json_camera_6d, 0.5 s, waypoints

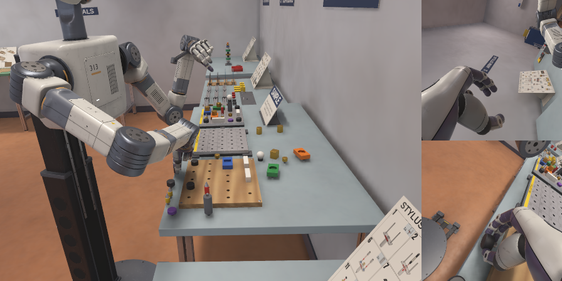R -129 107 1234, -12 92 37, -9 -38 92, 20, tips 14 30 124, 24 68 125, 6 62 124, -10 41 57, -21 40 52. L -6 -288 1230, 59 74 -31, 19 25 95, 42, tips 15 -18 124, 24 -75 125, 7 -75 125, -10 -40 66, -21 -39 59. Base. Camera 589, -5 -92 -39
{"right": {"position": [-0.129, 0.107, 1.234], "rotation": [-0.989, -0.077, -0.128, -0.089, -0.381, 0.920], "gripper": 0.020, "thumb": [0.014, 0.030, 0.124], "index": [0.024, 0.068, 0.125], "middle": [0.006, 0.062, 0.124], "ring": [-0.010, 0.041, 0.057], "little": [-0.021, 0.040, 0.052]}, "left": {"position": [-0.006, -0.288, 1.230], "rotation": [-0.782, 0.623, -0.003, 0.193, 0.247, 0.950], "gripper": 0.042, "thumb": [0.015, -0.018, 0.124], "index": [0.024, -0.075, 0.125], "middle": [0.007, -0.075, 0.125], "ring": [-0.010, -0.040, 0.066], "little": [-0.021, -0.039, 0.059]}, "base": [0.000, 0.000, 0.000]}

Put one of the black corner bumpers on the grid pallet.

{"right": {"position": [-0.115, 0.018, 1.185], "rotation": [-0.995, -0.103, 0.001, 0.052, -0.497, 0.866], "gripper": 0.006, "thumb": [0.017, 0.046, 0.119], "index": [0.022, 0.055, 0.122], "middle": [0.006, 0.059, 0.123], "ring": [-0.010, 0.042, 0.056], "little": [-0.022, 0.042, 0.051]}, "left": {"position": [0.005, -0.265, 1.212], "rotation": [-0.782, 0.623, -0.003, 0.193, 0.247, 0.950], "gripper": 0.042, "thumb": [0.015, -0.019, 0.124], "index": [0.024, -0.076, 0.125], "middle": [0.007, -0.076, 0.125], "ring": [-0.010, -0.040, 0.066], "little": [-0.021, -0.039, 0.059]}, "base": [0.000, 0.000, 0.000]}
